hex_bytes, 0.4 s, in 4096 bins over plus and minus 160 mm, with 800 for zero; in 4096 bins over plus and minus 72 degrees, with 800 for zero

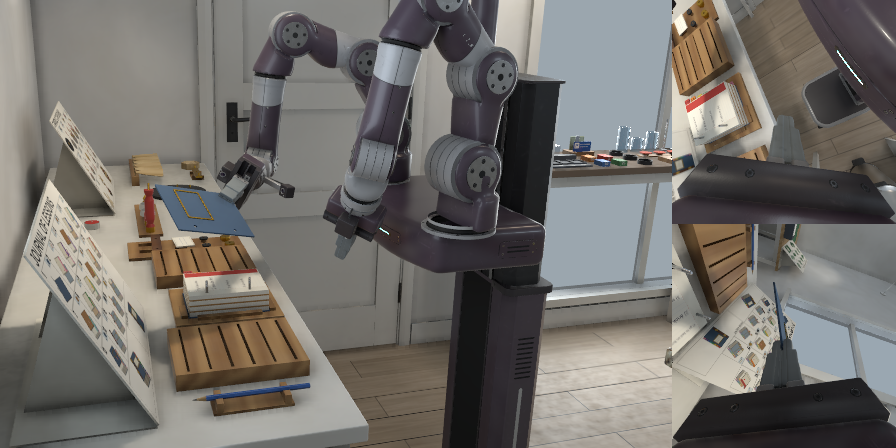R -195 344 1306, -19 12 -98, 45 -87 -19, 2. L 25 420 1253, -18 85 49, 89 36 -28, 0. Base. Camera 1426, 1 28 96, 100 -3 0

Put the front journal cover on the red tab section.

A9A64E5E981A693A04FFF805801800800800800FF4800800800
